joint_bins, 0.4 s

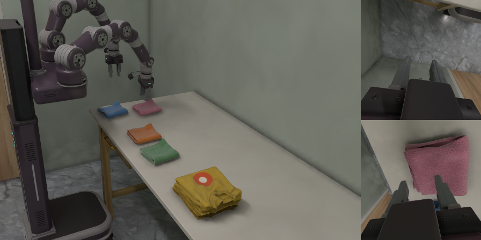R joints -26 66 7 68 15 35 12, 515 66 858, 0 17 -99, 2 -99 -17, 54. L joints 20 25 44 81 0 30 -109, 431 324 920, 0 0 -100, -100 -2 0, 40. Torso joints 773. Base. Camera -290 -1797 1648, 44 79 -42, 88 -48 3

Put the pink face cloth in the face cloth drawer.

146 120 138 142 133 117 103 148 128 128 128 128 128 128 128 108 128 128 128 128
